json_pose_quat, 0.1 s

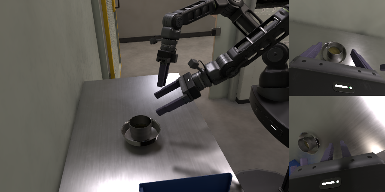R 596 -146 1023, 23 23 -94, -47 -82 -32, 26. L 638 54 1052, 86 -8 -50, -9 -100 0, 102. Camera 750 789 1514, -7 -86 -50, -99 11 -5
{"right": {"position": [0.596, -0.146, 1.023], "rotation": [0.145, -0.951, 0.259, -0.082], "gripper": 0.026}, "left": {"position": [0.638, 0.054, 1.052], "rotation": [0.024, 0.864, -0.039, 0.501], "gripper": 0.102}}

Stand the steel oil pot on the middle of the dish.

{"done": true}
